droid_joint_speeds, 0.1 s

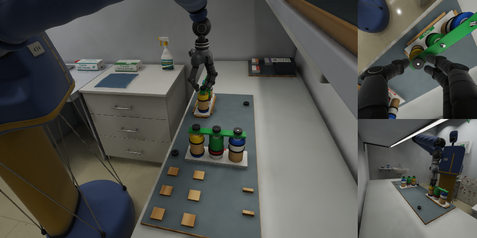R joints 107 18 -113 96 -71 14 143, 783 -9 164, -1 0 -100, 91 41 -1, 36, tips 0 -30 176, 15 29 177, -15 28 178. Torso joints 703. Camera 561 -896 600, 9 82 -56, 98 -16 -8

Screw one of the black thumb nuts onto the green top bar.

[0.04, 0.00, 0.03, -0.02, -0.04, 0.05, -0.02, 0.75, 0.000, 0.000, 0.000, 0.000, 0.000, 0.000, 0.000, 0.000, 0.000, 0.001]
